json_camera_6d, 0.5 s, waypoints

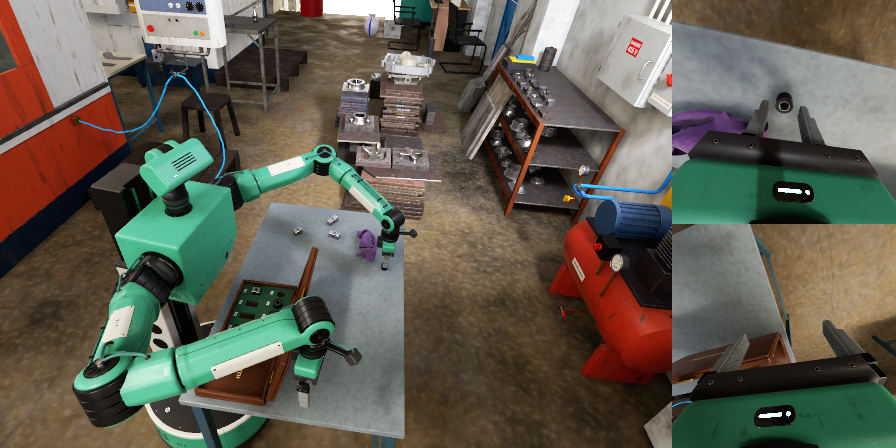R -53 350 880, -4 79 62, -24 59 -77, 110. L 201 148 1565, -4 78 62, -13 61 -78, 43. Base. Camera 1899, 4 -79 -62
{"right": {"position": [-0.053, 0.350, 0.880], "rotation": [0.970, 0.179, -0.167, -0.242, 0.593, -0.768], "gripper": 0.110}, "left": {"position": [0.201, 0.148, 1.565], "rotation": [0.990, 0.116, -0.076, -0.131, 0.611, -0.780], "gripper": 0.043}, "base": [0.000, 0.000, 0.000]}

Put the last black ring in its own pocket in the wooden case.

{"right": {"position": [-0.053, 0.350, 0.880], "rotation": [0.970, 0.178, -0.168, -0.242, 0.592, -0.768], "gripper": 0.110}, "left": {"position": [0.200, 0.166, 1.580], "rotation": [0.990, 0.116, -0.076, -0.131, 0.611, -0.780], "gripper": 0.042}, "base": [0.000, 0.000, 0.000]}
